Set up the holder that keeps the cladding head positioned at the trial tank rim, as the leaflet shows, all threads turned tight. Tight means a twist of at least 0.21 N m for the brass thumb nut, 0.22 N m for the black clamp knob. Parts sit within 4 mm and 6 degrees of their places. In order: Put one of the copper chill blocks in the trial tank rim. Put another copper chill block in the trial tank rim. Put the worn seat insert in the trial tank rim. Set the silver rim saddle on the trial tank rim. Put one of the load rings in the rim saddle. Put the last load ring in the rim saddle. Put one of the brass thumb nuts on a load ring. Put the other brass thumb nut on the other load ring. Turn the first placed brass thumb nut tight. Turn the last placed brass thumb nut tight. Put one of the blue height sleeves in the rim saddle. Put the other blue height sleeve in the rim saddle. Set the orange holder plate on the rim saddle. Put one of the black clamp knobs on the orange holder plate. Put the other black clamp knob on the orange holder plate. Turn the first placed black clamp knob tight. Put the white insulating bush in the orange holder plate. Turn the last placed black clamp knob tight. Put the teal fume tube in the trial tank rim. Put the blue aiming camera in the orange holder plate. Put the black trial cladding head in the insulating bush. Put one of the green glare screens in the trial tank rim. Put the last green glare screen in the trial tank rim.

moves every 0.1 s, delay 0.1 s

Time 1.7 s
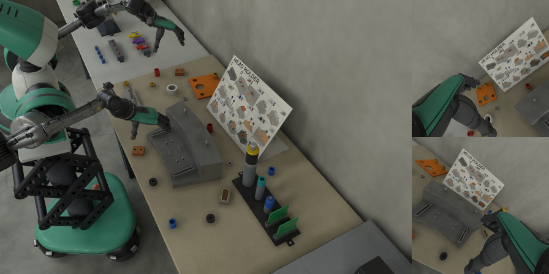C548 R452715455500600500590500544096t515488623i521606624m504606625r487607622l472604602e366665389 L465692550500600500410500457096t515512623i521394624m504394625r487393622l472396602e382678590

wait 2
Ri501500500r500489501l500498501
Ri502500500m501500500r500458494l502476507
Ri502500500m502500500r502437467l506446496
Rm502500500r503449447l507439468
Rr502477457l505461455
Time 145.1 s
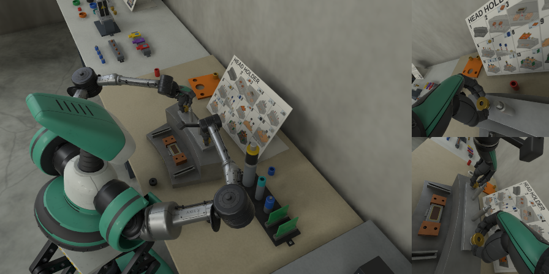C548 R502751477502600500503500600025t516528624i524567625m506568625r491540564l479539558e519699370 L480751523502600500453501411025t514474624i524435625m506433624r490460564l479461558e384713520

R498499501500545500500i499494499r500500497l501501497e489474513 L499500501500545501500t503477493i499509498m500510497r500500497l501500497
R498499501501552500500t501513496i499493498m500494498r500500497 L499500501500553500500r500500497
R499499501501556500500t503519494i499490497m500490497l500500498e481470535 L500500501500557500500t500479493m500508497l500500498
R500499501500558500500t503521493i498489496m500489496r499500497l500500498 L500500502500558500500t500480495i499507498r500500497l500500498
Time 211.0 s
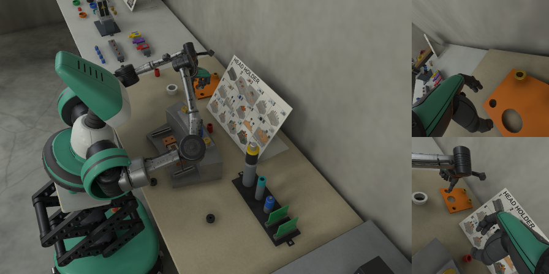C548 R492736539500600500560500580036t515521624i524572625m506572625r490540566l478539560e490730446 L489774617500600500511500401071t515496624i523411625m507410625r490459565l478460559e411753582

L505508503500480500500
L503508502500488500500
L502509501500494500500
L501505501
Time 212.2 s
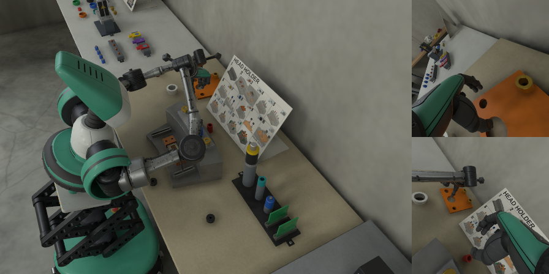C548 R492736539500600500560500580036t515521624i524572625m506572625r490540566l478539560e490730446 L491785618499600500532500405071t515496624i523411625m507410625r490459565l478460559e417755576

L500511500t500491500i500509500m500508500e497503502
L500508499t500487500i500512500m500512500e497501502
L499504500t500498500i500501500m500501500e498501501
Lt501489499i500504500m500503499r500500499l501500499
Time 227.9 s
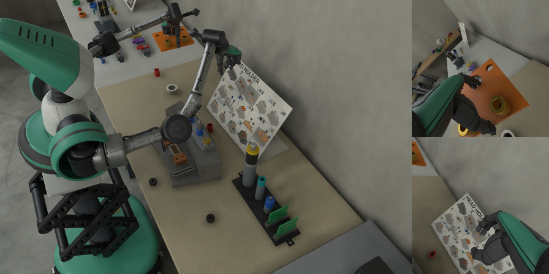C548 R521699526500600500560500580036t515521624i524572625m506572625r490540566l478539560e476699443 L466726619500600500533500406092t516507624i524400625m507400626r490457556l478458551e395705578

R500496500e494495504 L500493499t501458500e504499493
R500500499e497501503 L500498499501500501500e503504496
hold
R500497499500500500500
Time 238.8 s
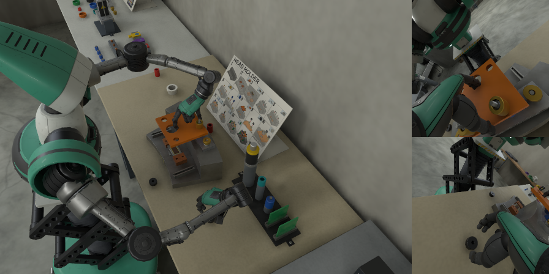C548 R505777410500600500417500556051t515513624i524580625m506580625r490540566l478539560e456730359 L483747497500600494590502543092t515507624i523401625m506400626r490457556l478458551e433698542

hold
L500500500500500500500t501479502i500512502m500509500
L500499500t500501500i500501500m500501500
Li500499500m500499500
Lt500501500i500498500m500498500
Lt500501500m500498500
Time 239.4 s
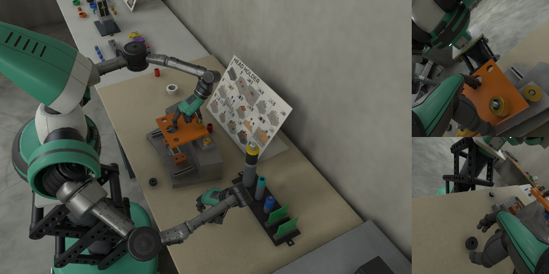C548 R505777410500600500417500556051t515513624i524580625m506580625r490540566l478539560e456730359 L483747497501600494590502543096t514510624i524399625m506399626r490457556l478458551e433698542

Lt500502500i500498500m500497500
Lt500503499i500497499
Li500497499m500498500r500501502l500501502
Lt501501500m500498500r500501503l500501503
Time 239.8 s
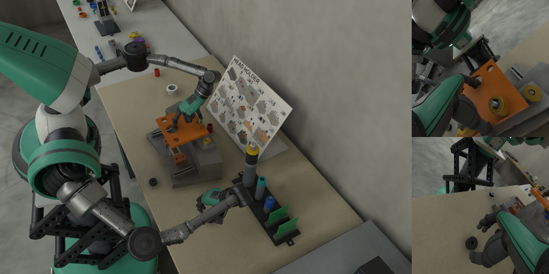C548 R505777410500600500417500556051t515513624i524580625m506580625r490540566l478539560e456730359 L484747497500600494590502543096t514512623i524397625m506396626r490457556l478458551e433698542

Lr500502507l501502506
Lm500499499l500500504
Lm500499499l500500502
L499499500r500500502l500500502
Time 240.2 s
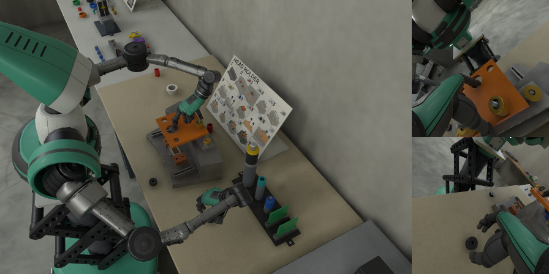C548 R505777410500600500417500556051t515513624i524580625m506580625r490540566l478539560e456730359 L484747497500600494590502543096t515512623i524397625m506394626r490460563l478460556e433698542

L499495500r500500502
L500490500r500500502
L500483500r500500502l500500501e501490499
L500477500e500487499
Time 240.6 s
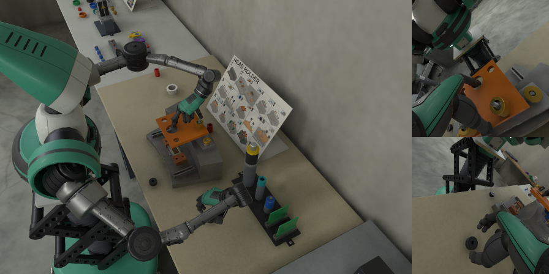C548 R505777410500600500417500556051t515513624i524580625m506580625r490540566l478539560e456730359 L484745497500600494590502543096t515512623i524397625m506394625r490460565l478460558e433696542

L499470500l501500501e500485499
L498466497500501500500t500497501i500502500m500503500l501501501
L489471486500507500500t500492501i500508500m500509500
L478481471501515500500t500488501i500510500m500513500e501485495
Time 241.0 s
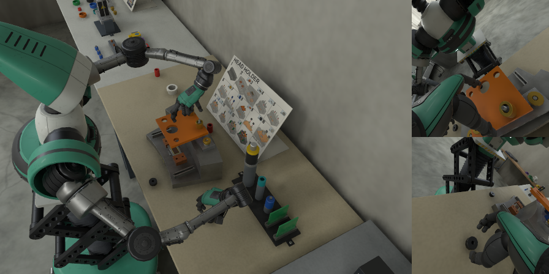C548 R505777410500600500417500556051t515513624i524580625m506580625r490540566l478539560e456730359 L483733497500600494591502542096t515511623i523399626m506395625r490460566l479461559e433691541

L466496457501522500500t500488500m500512500e505487491
L459508449501527500500t500489500i500508499m500512500e508491486
L456517445501529501500t500487500i500511500m500512500e512501480
L457520445501530500500t500493500i500511500m500510500e514499474
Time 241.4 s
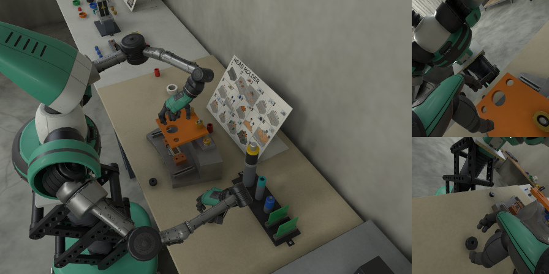C548 R505777410500600500417500556051t515513624i524580625m506580625r490540566l478539560e456730359 L469732480499600496599501512069t515496624i523411625m506411625r490460566l479461559e435687536

L460530448501530500500t500495500i500505500m500505500e516499467
L463540454501530499500t500499500i501500500m500501500e516504464
L470550463501529500500t500493500i500502500m500503500r500500499l500500499e515515463
L477556471500527500500t500499500i500501500m500501500r499500500l500500501e513523465
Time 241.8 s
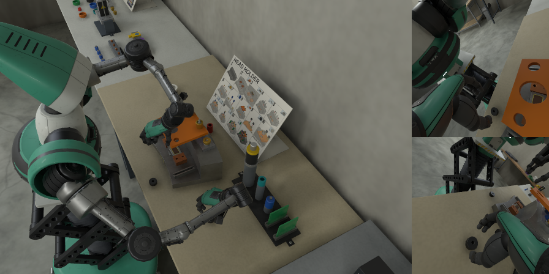C548 R505777410500600500417500556051t515513624i524580625m506580625r490540566l478539560e456730359 L452746460499600499595501470056t515489624i524418625m506418625r490460566l479461559e441689522

L485556481500522499500t500497500i500503500m500502500r499500500l500500501e509525472
L490552488500517499500t500501500i500500499m500499500r500500501l500500501e506524478
L495542495i500499500e502524488
L497535497i500499500e500529495
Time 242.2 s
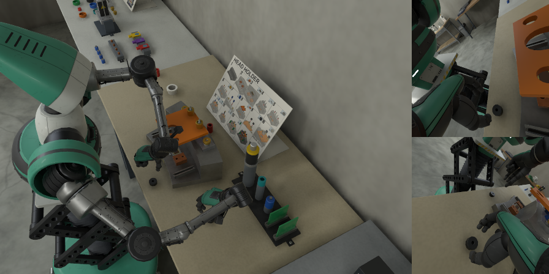C548 R505777410500600500417500556051t515513624i524580625m506580625r490540566l478539560e456730359 L447768453499600500583501444051t515486624i524420625m506420625r490460566l479461560e444699512

L499525499e498527500
L499518500e498521500
L500508500e498510501
L499503500500501500500
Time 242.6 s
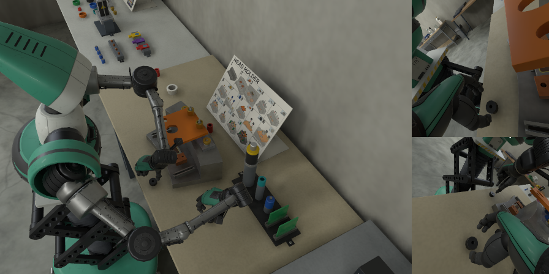C548 R505777410500600500417500556051t515513624i524580625m506580625r490540566l478539560e456730359 L446777453499600500583501444053t515487624i524419625m506419625r490460566l479461560e443708512

hold
hold
hold
hold
L500500500
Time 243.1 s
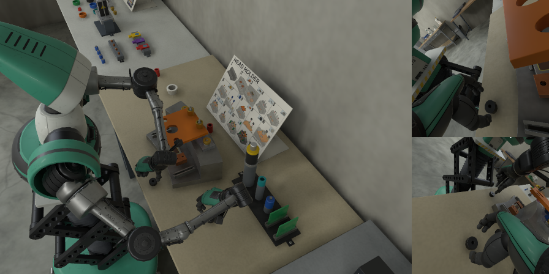C548 R505777410500600500417500556051t515513624i524580625m506580625r490540566l478539560e456730359 L446778453499600500582501443053t515487624i524419625m506419625r490460566l479461560e443708512

L501500500
hold
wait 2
L500504500
L500509500500500499500
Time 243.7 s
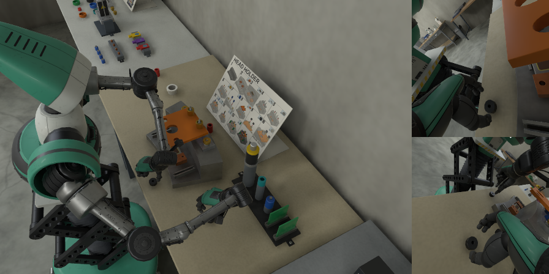C548 R505777410500600500417500556051t515513624i524580625m506580625r490540566l478539560e456730359 L446778453499600500582501443053t515487624i524419625m506419625r490460566l479461560e443708512

L500513500e498512499
L501515499500499499500e497519500
L501516500e496520500
L500515500t500497500i500503500m500503500e496516500
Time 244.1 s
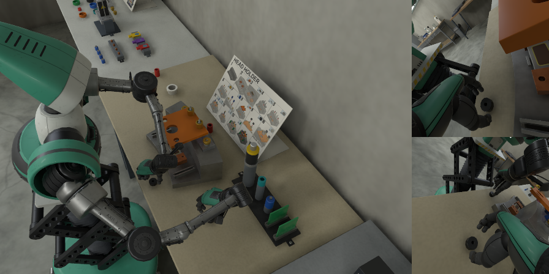C548 R505777410500600500417500556051t515513624i524580625m506580625r490540566l478539560e456731359 L447784453500600500583500444053t515487624i524419625m506419625r490460566l479461560e442715511

L500510500t500492500i500508500m500508500e497509499
L499507500t500488500i500512500m500512500
Lt500489500i500512500m500512500
L500501500t500490500i500512500m500512500
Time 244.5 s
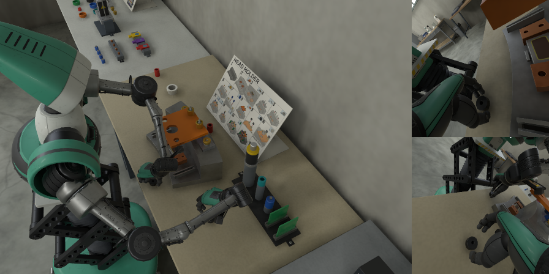C548 R505777410500600500417500556051t515513624i524580625m506580625r490540566l478539560e456730359 L447787453500600500583500444031t515476624i524431625m506431625r490460566l479461560e441717511

Lt500494500i500505500m500502500
Lt500494498i499502499m500503498r500500499
Lt502479494i498507497m500508496r500500497l501500498
Lt503468488i498514495m499515494l501500497
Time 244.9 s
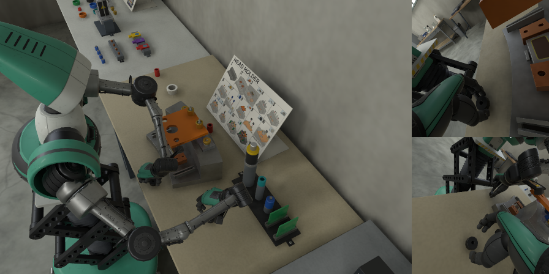C548 R505777410500600500417500556051t515513624i524580625m506580625r490540566l478539560e456730359 L447787453500600500583500444027t515475624i523434625m506432625r490460565l479461559e441717511

Lt504465486i498517494m499517493r500500497
Lt503465486i498519494m499519492r500500497l501500497
Lt503466486m500519492r500500497
Lr500500497l501500498
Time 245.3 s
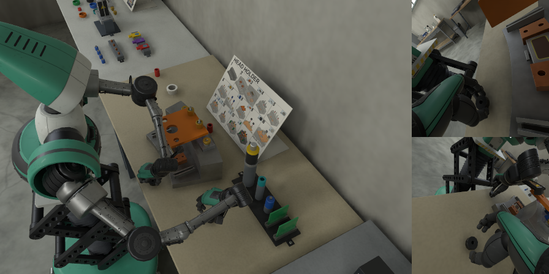C548 R505777410500600500417500556051t515513624i524580625m506580625r490540566l478539560e456730359 L447788453500600500583500444024t515473624i525435625m505433625r490460562l479461556e441717511

Lr500500497l500500498
L500498500t503467487i497517494m500517493l500500498
L500496500t503468487r500499497l500500498
L500493500t503469488i497516495m500516494l500499498
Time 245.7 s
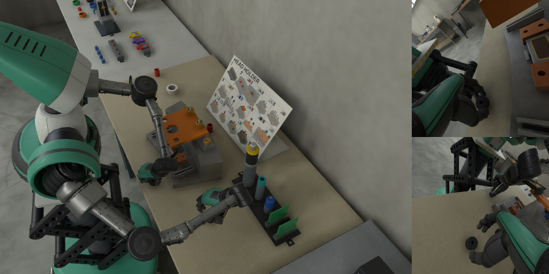C548 R505777410500600500417500556051t515513624i524580625m506580625r490540566l478539560e456730359 L447787453500600500583500444024t515473624i525435625m505433625r490460558l479461553e441717511

L499490500t503470489
L500484500t503471489i496515495m500515494r499499499l500499499
L500478500l500499499e503487503
L501469501t503472490i497515495r500499499e505475504
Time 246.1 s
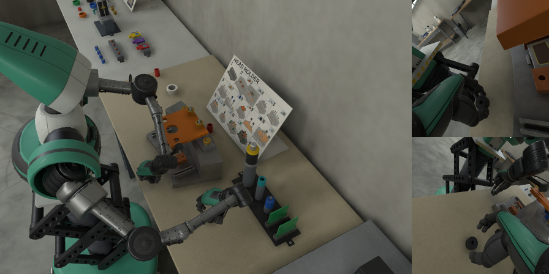C548 R505777410500600500417500556051t515513624i524580625m506580625r490540566l478539560e456730359 L447781453500600500583500444025t515473624i524434625m505433625r490459557l479460552e442714512

L501461502r500498499l500499499e504473506
L502457504500494500500m501515494e501481511
L503459505500482500500l500499500
L504463506500469500500
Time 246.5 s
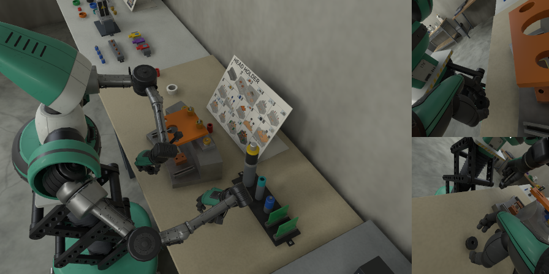C548 R505777410500600500417500556051t515513624i524580625m506580625r490540566l478539560e456730359 L447765454501600500588499452025t515474624i524434625m506433625r490457556l478458551e443706517

L505466507500461501500
L505468509500458501500e490490533
L506468510500457500500e487487536
L507468512500456500500e483487538
